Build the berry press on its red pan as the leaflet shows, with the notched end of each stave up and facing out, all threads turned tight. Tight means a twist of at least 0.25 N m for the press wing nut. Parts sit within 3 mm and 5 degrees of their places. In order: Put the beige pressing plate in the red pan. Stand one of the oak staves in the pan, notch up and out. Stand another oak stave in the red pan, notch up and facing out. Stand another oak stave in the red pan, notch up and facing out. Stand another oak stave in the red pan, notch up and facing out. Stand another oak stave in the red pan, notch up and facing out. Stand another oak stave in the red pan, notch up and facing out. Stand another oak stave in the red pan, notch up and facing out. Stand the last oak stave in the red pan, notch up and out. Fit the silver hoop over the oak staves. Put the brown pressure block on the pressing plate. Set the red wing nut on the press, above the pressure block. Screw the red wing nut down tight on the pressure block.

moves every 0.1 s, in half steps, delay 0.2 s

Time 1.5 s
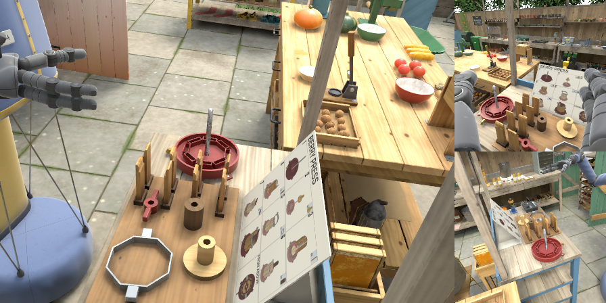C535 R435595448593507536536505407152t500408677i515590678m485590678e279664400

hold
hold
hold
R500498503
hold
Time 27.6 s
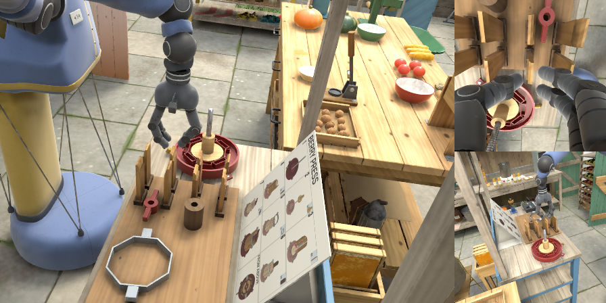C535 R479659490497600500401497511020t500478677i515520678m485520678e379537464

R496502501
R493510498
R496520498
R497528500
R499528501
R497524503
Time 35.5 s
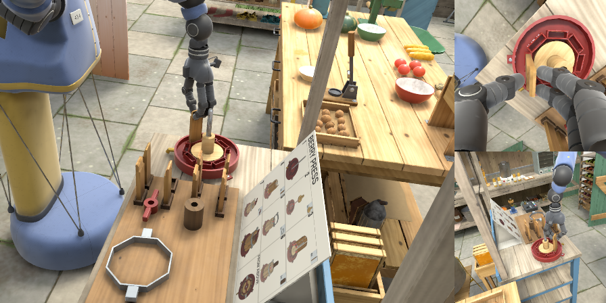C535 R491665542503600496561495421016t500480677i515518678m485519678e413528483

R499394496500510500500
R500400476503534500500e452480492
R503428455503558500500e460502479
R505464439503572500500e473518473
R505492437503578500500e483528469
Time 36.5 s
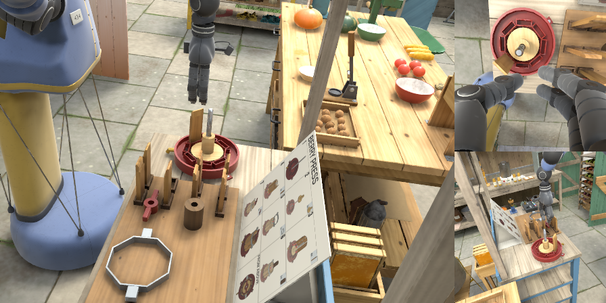C535 R493642523501600499484499401020t500478677i515520678m485521678e397527476

R504518438500580500500
R504518438500578500500
R504520435500578500500e498514489
R505522437499580501500e500506494
R505518439499580501500
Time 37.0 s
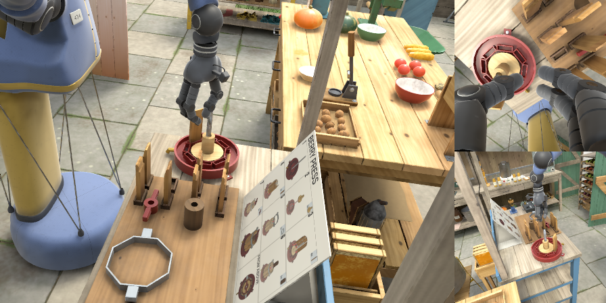C535 R495648506499600500422499437020t500478677i515520678m485521678e394532471

R502520442499576501500
R503522446499566501500
R501524465497544500500
R499524487497520500500
R499514501499506499500
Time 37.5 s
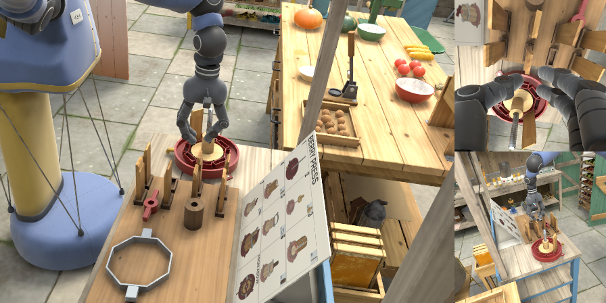C535 R497654489497600501400497502020t500478677i515520678m485521678e394537468

hold
hold
hold
R499508501i500499500
R500520503500498500500t500503499i500497499m500497499
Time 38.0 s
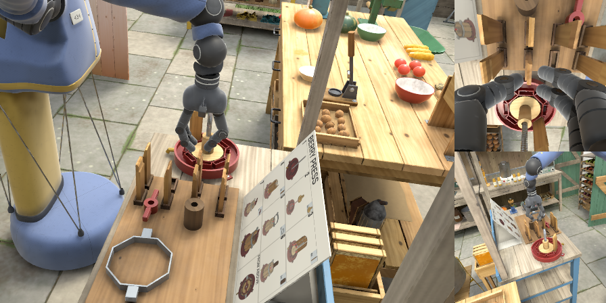C535 R497658487498600500401498511020t500478677i515520678m485521678e395539467

R500528503t500502500i500498500m500498500
R497528503t500503499i500497499m500497499
R497524503t500506498i500495499m500495499
R497518503t500499500i500501500m500500501
R497510503t500498501i500502501m500501501
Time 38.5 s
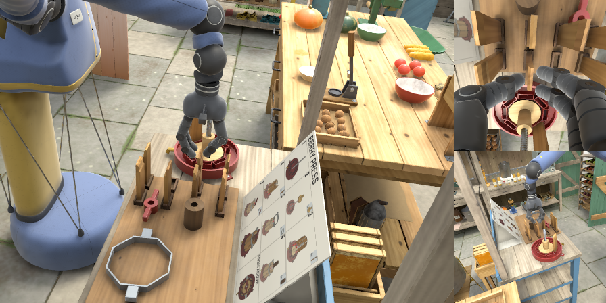C535 R497664487497600500401497510015t500480676i515518678m485519678e396541466

hold
hold
Rt500503500i500496500m500496500
Rt500504500i500495500m500495500
Rt500505500i500494500m500495500
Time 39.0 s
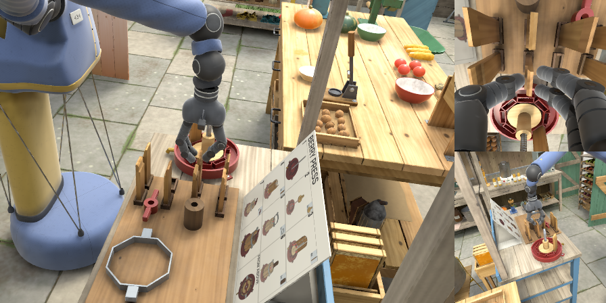C535 R497667487498600500401498510015t500480676i515518678m485518678e397543465

Rt500504500i500495500m500495500
Rt500504500i500494500m500495500
Rt500501499i500498499m500498499
Rt500506497i500496497m500496497
Rt500511495i500493496m500493496
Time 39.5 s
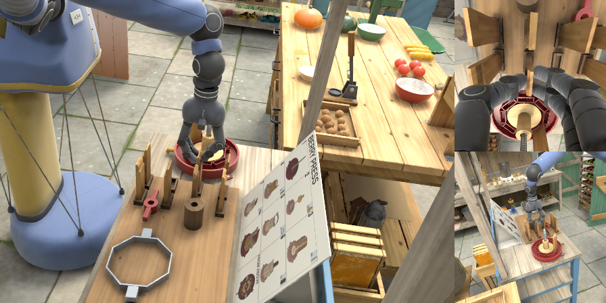C535 R497667487498600500401498510005t500485677i515512679m485512679e397543465

Rt500512495i500492496m500492496
Ri500492497m500492497
Rt500510496
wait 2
R499474501e499502499
R499448501
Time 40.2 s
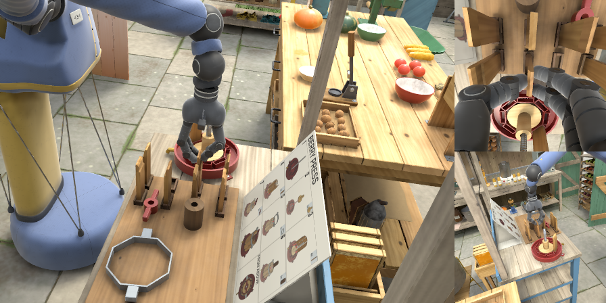C535 R497667487498600500401498510003t500486676i515512678m485512678e397543465

R498416504
R497394505e486430539
R498378504e486420550
R500374506
R499380511499494501500
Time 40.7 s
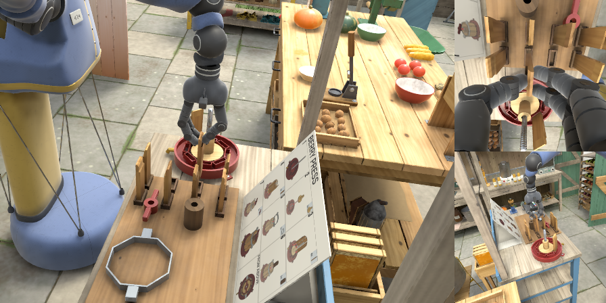C535 R497649487498600500401498510003t500486676i515512678m485512678e393535469

R500382521499484501500
R503402548500462500500
R505422575500442500500
R509448594499432501500e518456548
R510470601499426501500e525470537
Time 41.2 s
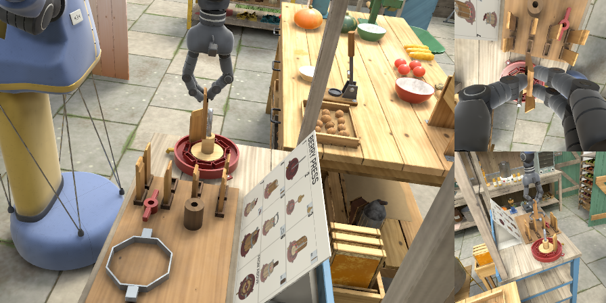C535 R498620494498600500400498491003t500486676i515512678m485512678e389517482

R510486598499424501500e527484527
R508488600500422500500e525482531
R508486600500424500500e525478537
R507488601499426501500e529486530
R510498601499426501500e542508511
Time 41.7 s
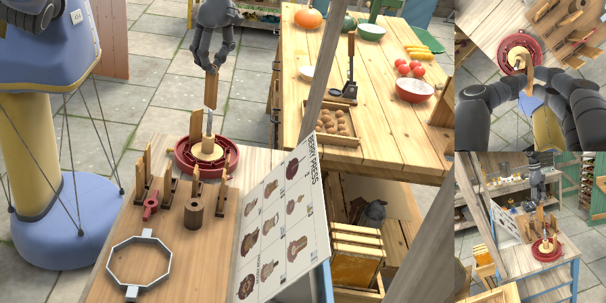C535 R500614520499600497429497429003t500486676i515512678m485512678e394507494

R510514596500428503500e547518504
R508550578501440501500e550526496
R504584555501458501500e557552471
R501606528500478500500e556570455
R500616508e551568458
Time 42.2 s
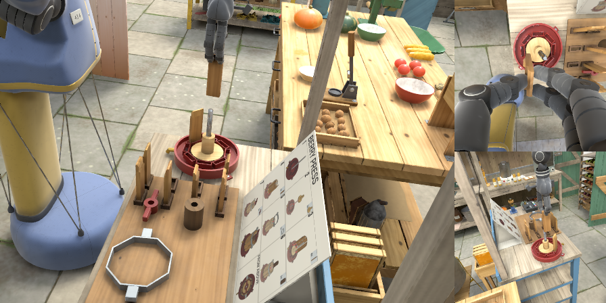C535 R503620543499600495483495402003t500486676i515512678m485512678e404507500

R499610501e542562463
R497596503e541576453
R497574503e534570457
R497552500
R497534503
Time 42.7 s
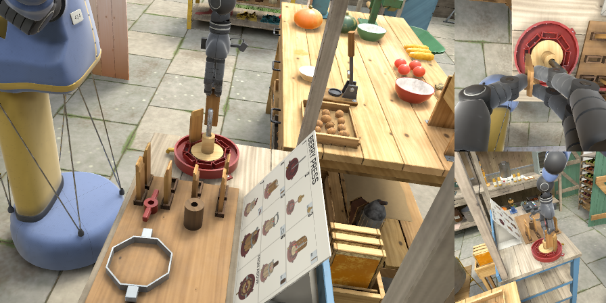C535 R503649546499600495490495401003t500486676i515512678m485512678e418523490

R497522503
R497510503
hold
hold
hold
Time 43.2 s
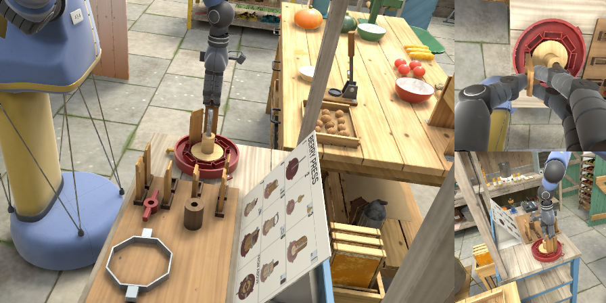C535 R503656545500600495490495401003t500486676i515512678m485512678e421529488

R498502504
R500508506
R498510504
R500510503
R499508501
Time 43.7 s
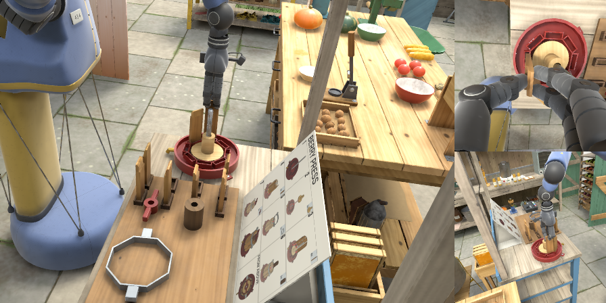C535 R503658546500600495490495401003t500486676i515512678m485512678e422530488

R497508503
R497512503
R498516504
R498518504
R499518501e509522489
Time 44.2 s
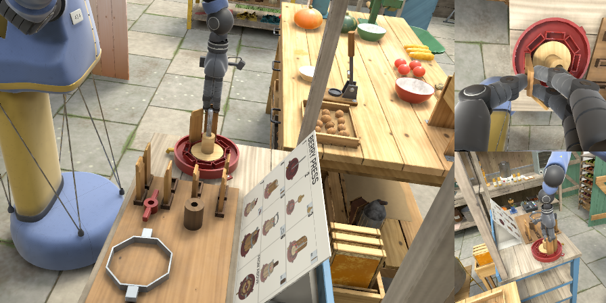C535 R503661546500600495489495401003t500486676i515512678m485512678e423531488

R499510501e505518490
hold
R497498503500498500500
hold
hold
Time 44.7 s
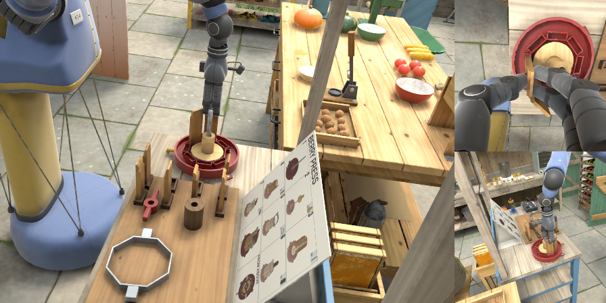C535 R504665546500600495490495401003t500486676i515512678m485512678e425534487

Rt500508497i500494498m500494498
R498498504t500503499i500498499m500498499
Rt500499500i500501500m500501500
Rt500498500i500502500m500502500
Rt500497500i500503500m500503500
Rt500497500i500503500m500503500
Ri500503500m500503500
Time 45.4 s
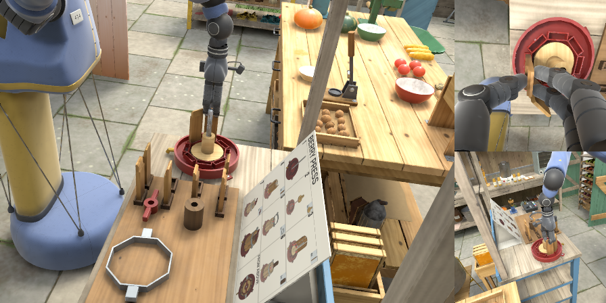C535 R504665546500600495490495401006t500485676i515514678m485513678e425533487

Rt500498500i500503500m500503500
hold
Rt500499500
hold
Rt500499500
hold
R497494503t500497500i500502500m500503500
R497474503
R497448503i500502500m500502500
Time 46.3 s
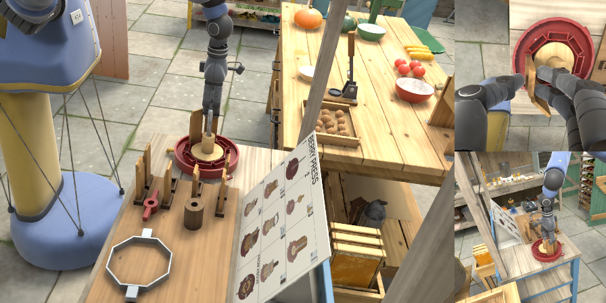C535 R504665546500600495490495401015t500480676i515518678m485518678e425533487

R496414501500502500500
R490390495500506497500e452464497
R475394472498522489500e424478469
R457420442496538480500e402502440
R442464420497550473500
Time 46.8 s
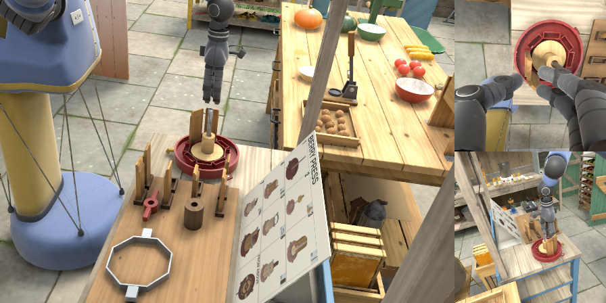C535 R503649545501600495488496401020t500478676i515520678m485520678e417526487

R436500410500556470500
R435520406502560472500
R436524407503560476500e400596412
R433528404507562483500
R432528402509564492500
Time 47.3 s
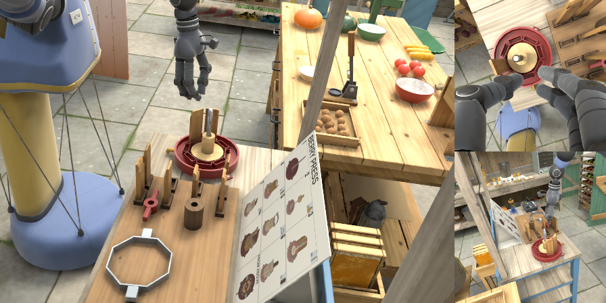C535 R490641524521597490446503416020t500478676i515520678m485520678e388536467

R439524410510558499500
R448520423511550506500e445566466
R455518431514546509500e453536483
R453518426515548514500e453506496
R447520419517552519500e453490501
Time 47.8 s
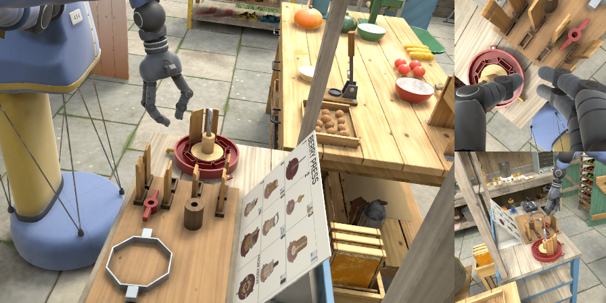C535 R474647500521597488412514455020t500478676i515520678m485520678e367560451

R445520417517554522500e460472509
R452520425516550521500e473454518
R462520440510538518500e489444523
R479524468504520510500e500452521
R492522491500508503500e505468514
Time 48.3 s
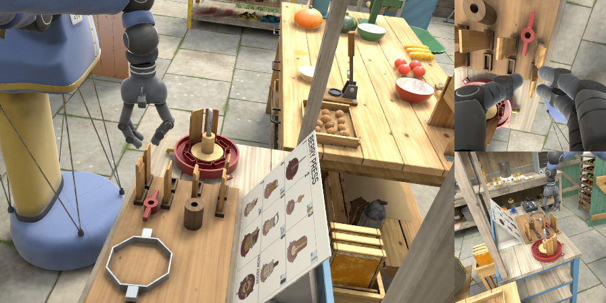C535 R461654479502600498400502501020t500478676i515520678m485520678e355556452

R497510500
hold
hold
R497508500i500499500e504498502
R497520500t500504499i500496499m500497499e507492505
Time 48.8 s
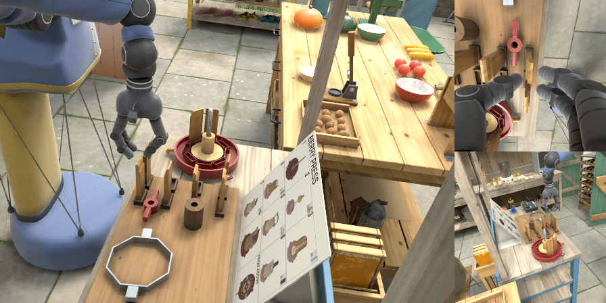C535 R458658474498600501401498511020t500478676i515520678m485520678e355548455

R497526500t500501500i500499500m500499500e511482509
R497526500t500505499i500496499m500496499e512476513
R499522501t500500501i500500501m500499501e513478512
R499518501t500502500i500498500m500498500e509488508
Rt500499501i500501501m500501501
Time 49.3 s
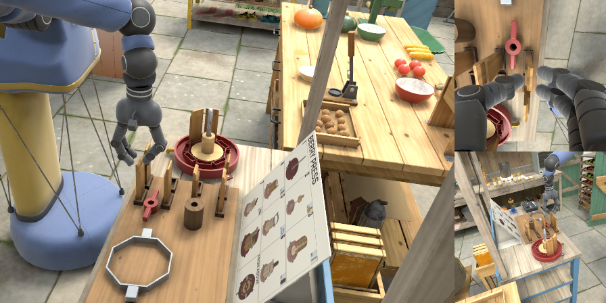C535 R458664474497600500401497511016t500480676i515518678m485519677e357543458

R497500503i500501500
R497496503
Rt500504500i500495500m500496500
Rt500505500i500495500m500495500
Rt500505500i500495500m500494500
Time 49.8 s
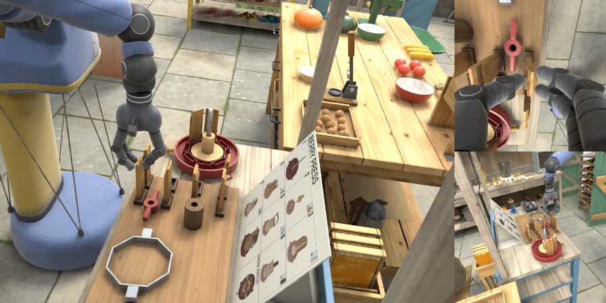C535 R458667474498600500401498511015t500480677i515518678m485518678e358541459

Rt500505500i500495500m500495500
Rt500501500i500495500m500494500
Rt500503499i500498499m500498499
Rt500507496i500495497m500495497
Rt500512494i500493496m500493496
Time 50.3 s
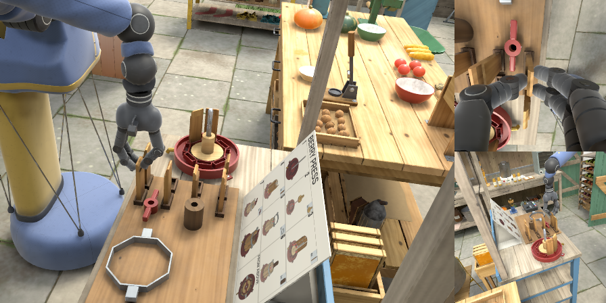C535 R458666474498600500401498511005t500485677i515513679m485513679e358541459

Rt500512494i500492496m500492496
hold
Rt500511496
Rm500491497
hold
R499492501
R499474501
R498452504
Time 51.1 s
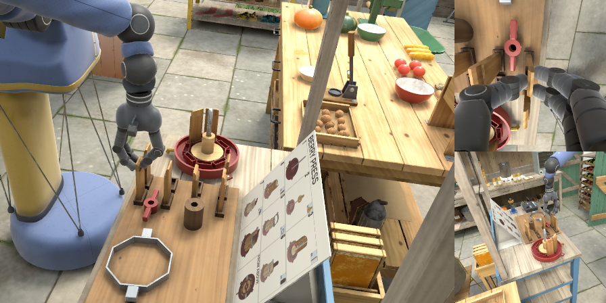C535 R458667474498600500401498511003t500487676i515512678m485512678e358541459

R498420504
R498392504
R497380503
R500378503
R505378509500496503500
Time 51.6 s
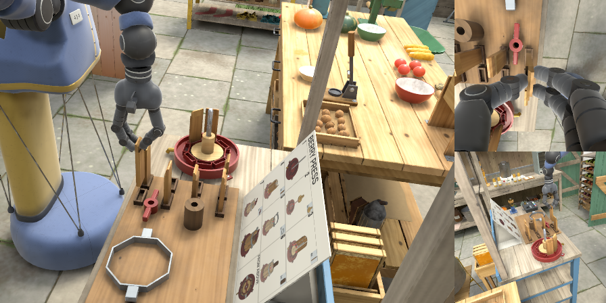C535 R458648474498600500401498511003t500487676i515512678m485512678e354533464

R514384519500494503500
R533404543500486500500
R553428565500478500500
R567458582500472500500
R577480592500470500500
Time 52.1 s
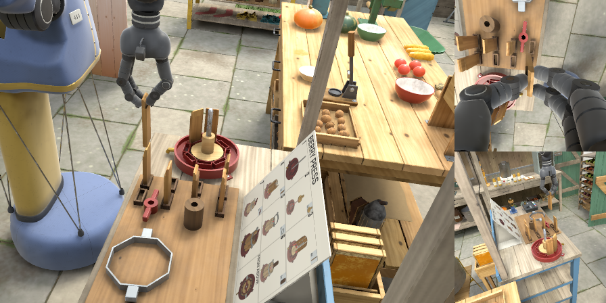C535 R463620480498600500400498503003t500487676i515512678m485512678e353516476

R575494594500468500500
R575496594500468500500
R575496594501468499500e588500518
R577496595501468499500e590510514
R575498591501470499500e590512517
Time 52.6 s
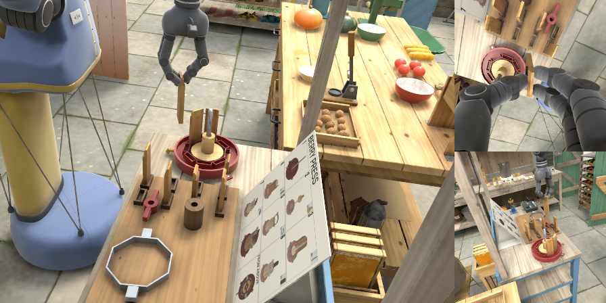C535 R483616503496600498403496475003t500487676i515512678m485512678e374506489

R577496595501468499500e594516521
R575498594501468499500e589510531
R573506591500470500500e593514532
R565532582500474500500e593532517
R553564565501478499500e583542504
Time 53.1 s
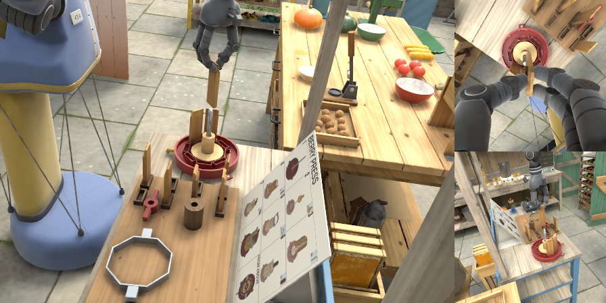C535 R504617528496600497415495448003t500487676i515512678m485512678e399506497

R532592536501486499500e564548488
R510610515e551558470
R500608503e543580446
R497598500e536578447
R497574500e526558463
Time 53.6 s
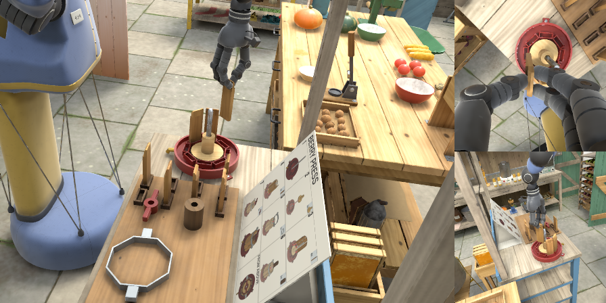C535 R514638540496600496423494437003t500487676i515512678m485512678e419515500

R497552503e520548471
R497534505e516544473
R497524503e511538477
R497510500e506524486
hold
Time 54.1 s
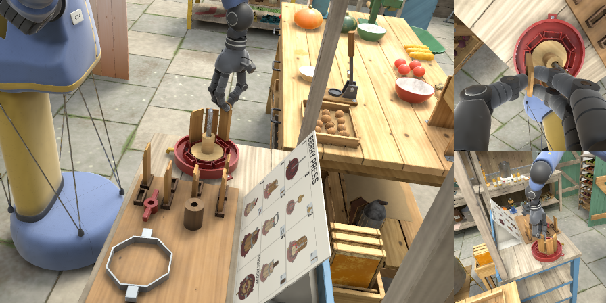C535 R514655540496600497422495437003t500487676i515512678m485512678e426530491

hold
hold
R501502504
R501508504
R501510504
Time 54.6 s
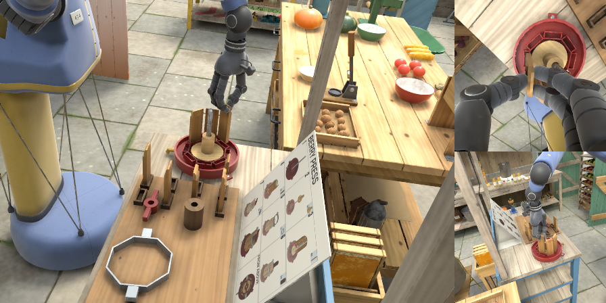C535 R514656540496600497422495437003t500487676i515512678m485512678e427533489

R498508504500498500500
R498508504
R497508503
R499512501
R499516501
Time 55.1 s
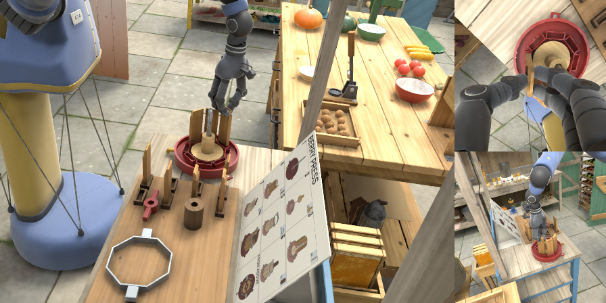C535 R515659540496600497423495436003t500487676i515512678m485512678e428534489

R497520503
R497518503
hold
R500500503
hold
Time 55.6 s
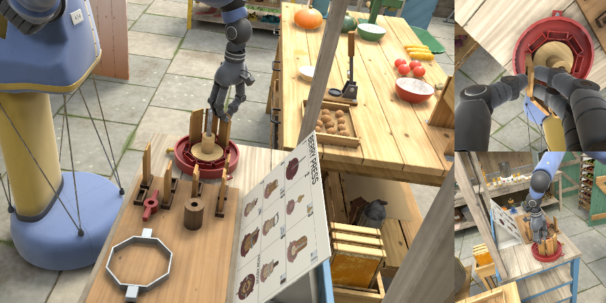C535 R515665540496600497423495436003t500487676i515512678m485512678e430536489

hold
Rt500508497i500494498m500493497
Rt500503499i500498499m500498499
Rt500499500i500501500m500501500
R498498504t500498500i500502500m500502500
Rt500497500i500503500m500503500
Rt500496500i500504500m500504500
Rm500504500
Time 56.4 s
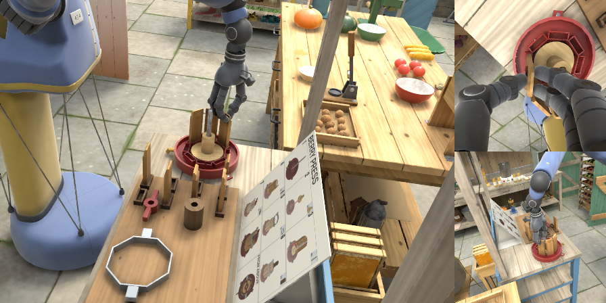C535 R515665540496600497423495436007t500485677i515514678m485514678e430536489

hold
Rt500499500
Rt500499500i500501500
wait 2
R499476501t500497500i500502500m500502500
R497450500e486488496
R493420493500504500500t500498500i500502500
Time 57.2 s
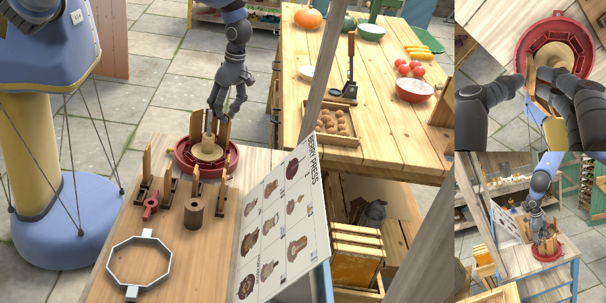C535 R515665540496600497423495436015t500480677i515518678m485518678e430536489

R489406478500510500500
R482416447499518499500
R474442416500528500500e442502458
R469472396500534500500e439512453
R467494388500536500500e440502462
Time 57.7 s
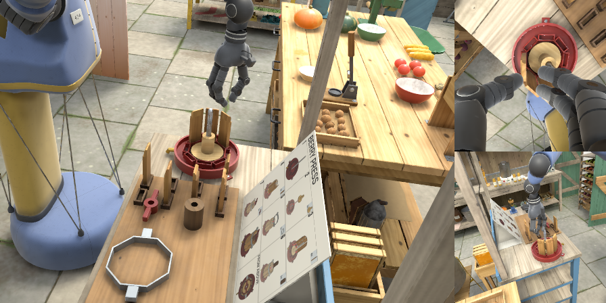C535 R513646534497600497419496442020t500478677i515520678m485520678e421529487

R465502389500536500500e442496471
R465500392499536499500e445494477
R466502389499538499500e449506473
R466502386497538500500e454498482
R466504386499538501500e459504481
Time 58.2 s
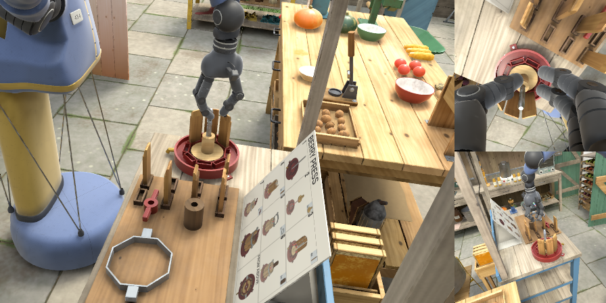C535 R505644505497600500404497471020t500478677i515521678m485520678e403529477

R468504392497536500500
R470520403499532499500
R475534421497526500500e485512486
R484544455499516501500e504504499
R495544488
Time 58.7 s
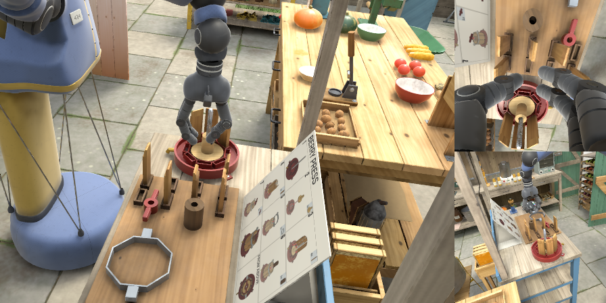C535 R497646476498600501400498504020t500478677i515521678m485520678e391533470

R498538504
R497526503
R497510503
hold
hold
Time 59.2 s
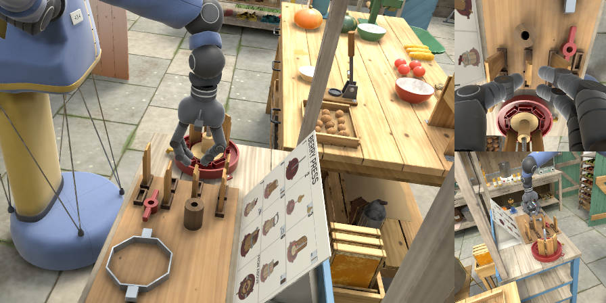C535 R495657469497600501401497511020t500478677i515521678m485520678e391535469

hold
hold
hold
R498508504t500502499i500499499m500498499
R500520506t500505498i500496499m500495498
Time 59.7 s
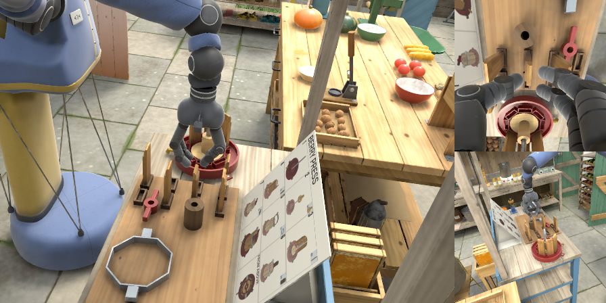C535 R495658470497600501401497511020t500478677i515521678m485520678e391535468

R500528506t500502500i500499500m500498500
R498528504499498499500t500505499i500497499m500496499
R498524504t500508497i500494498m500494498
R498520504t500498501i500500501m500501501
hold
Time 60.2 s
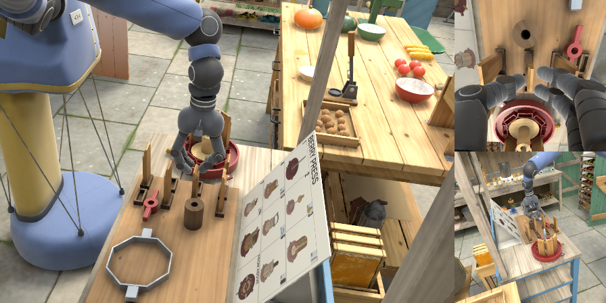C535 R495664470497600500401497510012t500483675i515518677m485516677e393537467

R497502503m500505502
hold
Rt500505500i500495500m500495500
Rt500505500
Rt500505500i500495500m500494500
